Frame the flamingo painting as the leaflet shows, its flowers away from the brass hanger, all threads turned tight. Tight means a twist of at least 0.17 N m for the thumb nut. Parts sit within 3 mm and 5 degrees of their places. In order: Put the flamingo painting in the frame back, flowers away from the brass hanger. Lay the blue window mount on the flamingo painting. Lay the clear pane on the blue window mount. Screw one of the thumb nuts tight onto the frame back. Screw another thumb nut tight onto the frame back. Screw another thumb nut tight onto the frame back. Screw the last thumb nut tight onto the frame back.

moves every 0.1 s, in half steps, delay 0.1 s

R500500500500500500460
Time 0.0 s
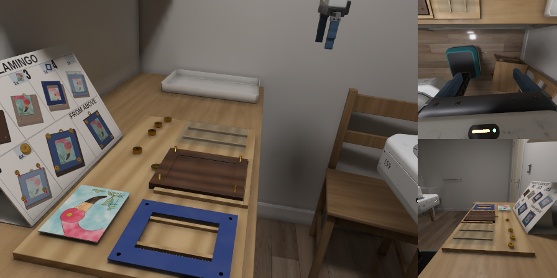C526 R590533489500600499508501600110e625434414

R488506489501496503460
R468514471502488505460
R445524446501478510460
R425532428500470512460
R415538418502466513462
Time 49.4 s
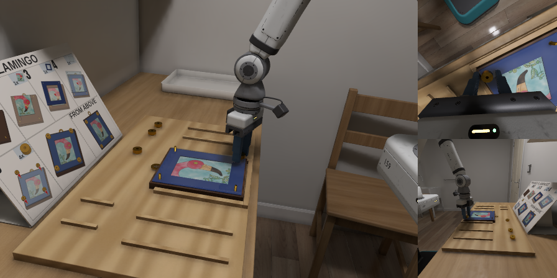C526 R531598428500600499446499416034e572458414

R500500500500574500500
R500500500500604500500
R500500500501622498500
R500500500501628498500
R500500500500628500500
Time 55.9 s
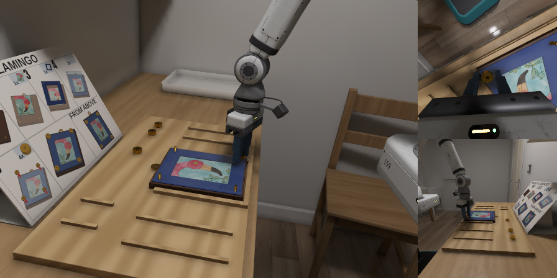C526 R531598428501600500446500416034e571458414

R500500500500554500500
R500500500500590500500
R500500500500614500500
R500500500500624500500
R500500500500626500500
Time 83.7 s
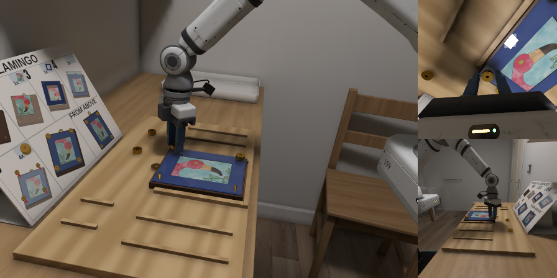C526 R489597436500600500564500423034e555478415

R500500500501372498500
R500500500503374499500
R500498500500374500500
R502498501500374500500
R502498501500372500500
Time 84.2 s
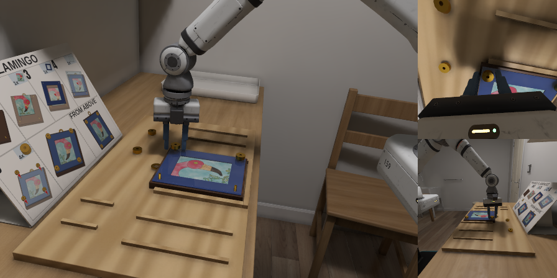C526 R488597436500600500598500522034e555478415

R501500498501372498500
R500500500501374498500
R500500500501374498500
R500500500500374500500
R500500500500372500500
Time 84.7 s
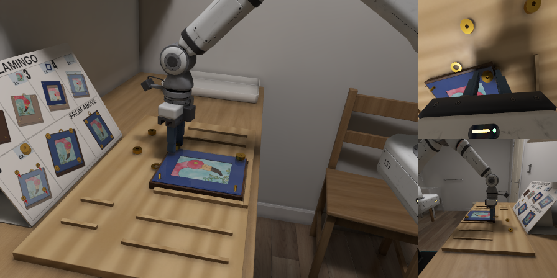C526 R489597436500600500525500597034e555478415

R500500500500372500500
R500498500501374498500
R500498500501374498500
R500500500500374500500
R502500501500372500500
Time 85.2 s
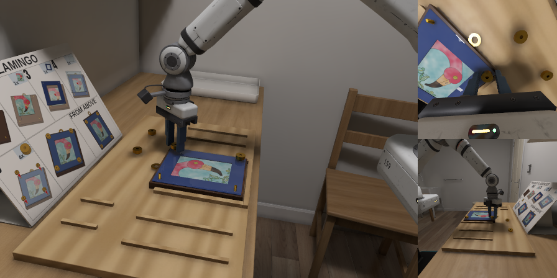C526 R488597436500600500425500566034e555478415

R502500501502372501500
R500498500502374501500
R501500498501374498500
R500500500501374498500
R500500500500372500500
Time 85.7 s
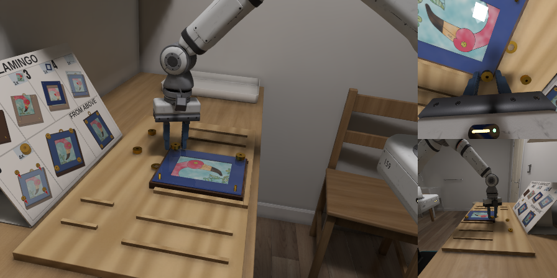C526 R489597436500600500407500463034e555477415

R500498500500380500500
R500498500500422500500
R500500500500468500500
hold
hold
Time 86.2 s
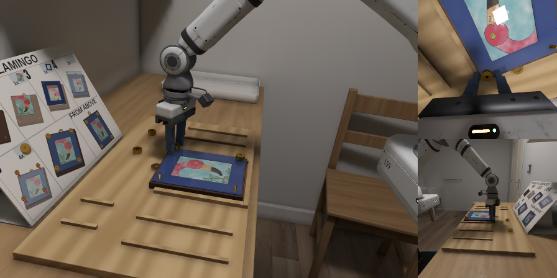C526 R488597436500600500452500413034e555478415

hold
R500500500500516500481
R500500500500536500500
R500498500500574500500
R501498498500604500500
R501498498500622500500
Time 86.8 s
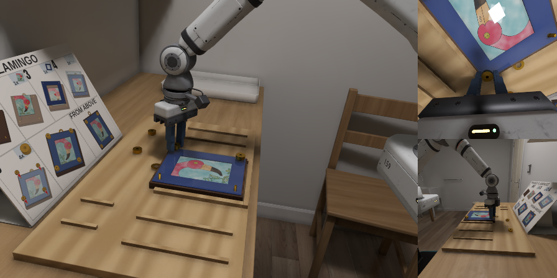C526 R489598436500600500431500428024e555478415

R501498498499626502500
R501498498499628502500
R500498500499628502500
R500498500499628502500
R500498500499626502500
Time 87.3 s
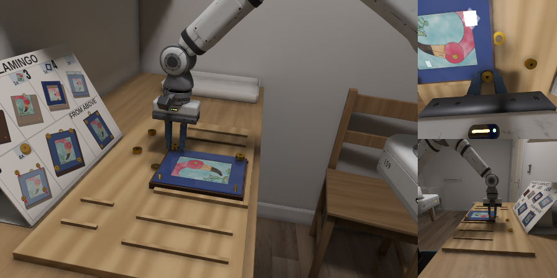C526 R489598436500600500401500516024e555478415

R498498499499626502500
R498498499499628502500
R497498501499628502500
R499498502501626503500
R499498502502626501500
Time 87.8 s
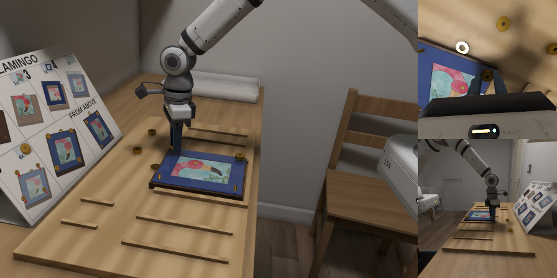C526 R489598436500600500470500595024e555478415

R500498500500628500500
R500498500499628502500
R500498500499626502500
R500498500499626502500
R500498500499628502500
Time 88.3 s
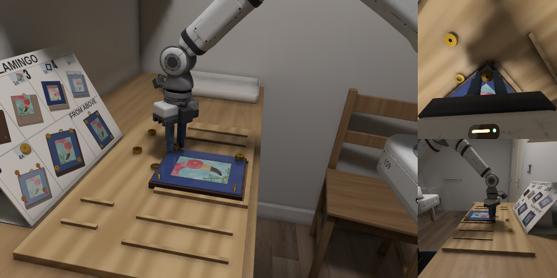C526 R489598436500600500578500562024e555478415

R502498501499628502500
R502498501499628502500
R502498501499626502500
R500498500499626502500
R500498500499626502500
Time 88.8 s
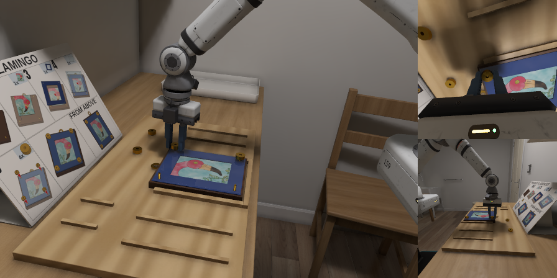C526 R489598436500600500591500458024e555478415

R501498498501628503500
R501498498502628501500
R501498498500620500500
R501498498500578500500
R501498498500532500500
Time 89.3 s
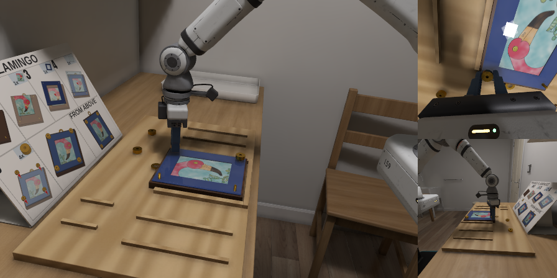C526 R488598436500600500505500400024e555478415

hold
hold
R503498499500484500510
R503498499500464500500
R503498499500426500500
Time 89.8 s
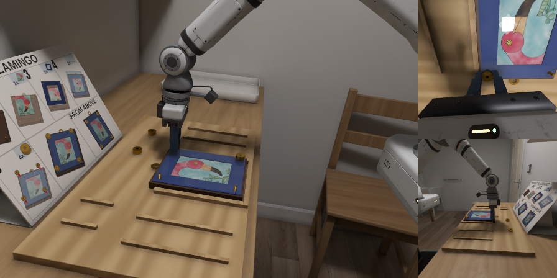C526 R488598436500600500494500400024e555478415

R500500500500394500500
R499500502500376500500
R500500500500374500500
R500498500500374500500
R500500500501374498500
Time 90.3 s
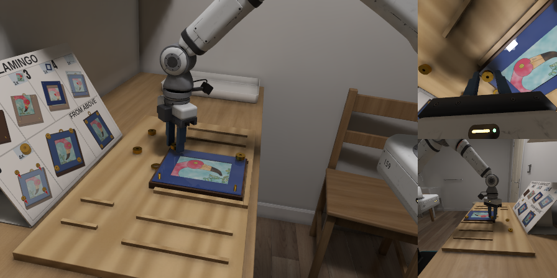C526 R489598436500600500572500430034e555478415

R500500500501372498500
R500500500500372500500
R500498500500372500500
R502498501500374500500
R500500500501374498500
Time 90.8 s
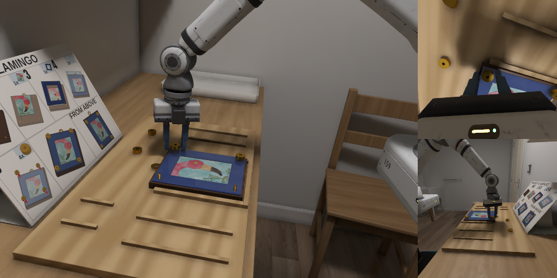C526 R488598436500600500594500533034e555478415

R500500500501374498500
R500500500501372498500
R501500498500372500500
R500500500500374500500
R500500500500374500500
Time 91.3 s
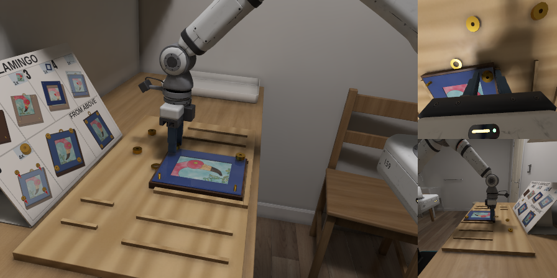C526 R488598436500600500513500599034e555478415

R502500501501374498500
R502498501501372498500
R500498500500372500500
R500500500500372500500
R500500500502374501500
